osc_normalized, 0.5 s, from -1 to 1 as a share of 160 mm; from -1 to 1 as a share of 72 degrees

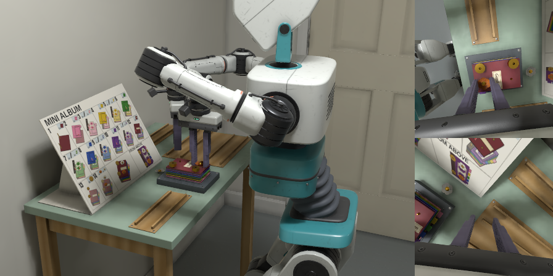R 458 -173 45, 1 -1 -100, 42 -91 1, 46. L 321 -24 58, 0 -1 -100, 100 -9 0, 30. Base. Camera -188 1409 728, 30 -88 -36, -95 -32 0

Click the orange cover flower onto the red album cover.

[0.000, 0.000, 0.000, 0.000, 0.000, 0.000, 0.29, 0.000, 0.001, 0.019, -0.003, -0.001, 0.001, 0.34, 0.000, 0.000, 0.000]
